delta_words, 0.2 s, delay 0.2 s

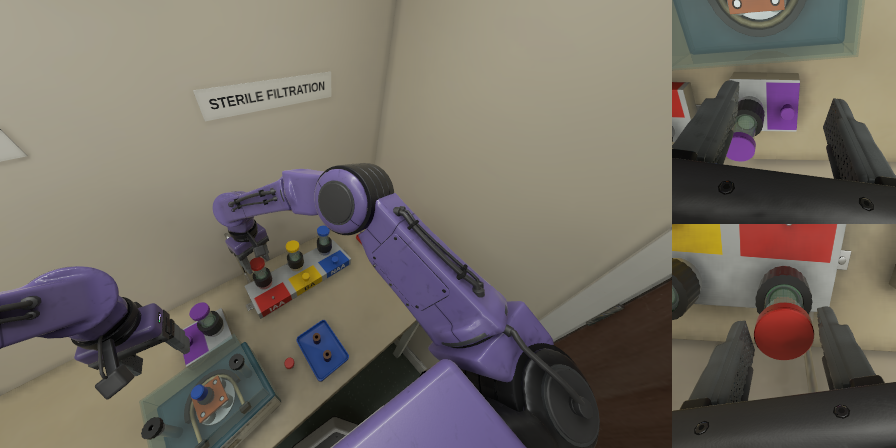R -238 545 409, 0 100 0, -64 0 -77, 51. L -327 464 136, 0 100 0, -89 0 -45, 68. Base. Camera 695, 0 69 73, 100 0 0

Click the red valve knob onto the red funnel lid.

R right 3 up 16 near 7 ccw 2 open 5 L right 0 B500500500
